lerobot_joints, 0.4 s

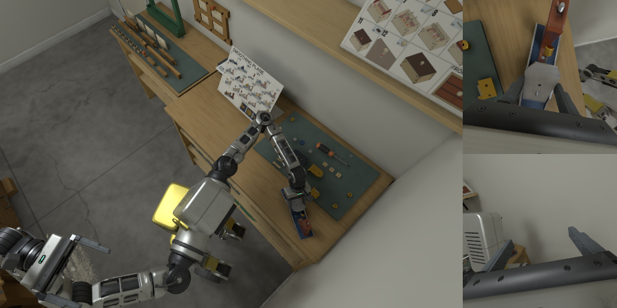R joints 59 145 47 71 -38 115 -158, -39 -273 683, 97 6 -24, 8 -99 7, 110. L joints 65 79 -75 124 -96 64 -9, 384 265 76, 21 -28 -94, -79 -61 1, 59. Torso joints 437. Base. Camera 314 -164 1321, -23 41 -88, 93 37 -7
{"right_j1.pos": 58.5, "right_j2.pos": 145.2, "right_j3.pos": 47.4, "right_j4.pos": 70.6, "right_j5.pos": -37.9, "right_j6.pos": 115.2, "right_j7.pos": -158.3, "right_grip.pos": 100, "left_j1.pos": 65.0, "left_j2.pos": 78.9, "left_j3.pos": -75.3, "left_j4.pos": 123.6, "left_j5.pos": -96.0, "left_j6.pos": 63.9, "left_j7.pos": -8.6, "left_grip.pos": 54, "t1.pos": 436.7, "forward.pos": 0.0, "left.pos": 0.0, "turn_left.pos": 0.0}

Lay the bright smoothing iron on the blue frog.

{"right_j1.pos": 58.5, "right_j2.pos": 145.3, "right_j3.pos": 47.4, "right_j4.pos": 70.6, "right_j5.pos": -37.9, "right_j6.pos": 115.2, "right_j7.pos": -158.3, "right_grip.pos": 100, "left_j1.pos": 64.6, "left_j2.pos": 77.7, "left_j3.pos": -75.6, "left_j4.pos": 123.1, "left_j5.pos": -97.2, "left_j6.pos": 63.5, "left_j7.pos": -7.7, "left_grip.pos": 46, "t1.pos": 436.8, "forward.pos": 0.2, "left.pos": -0.1, "turn_left.pos": 0.0}
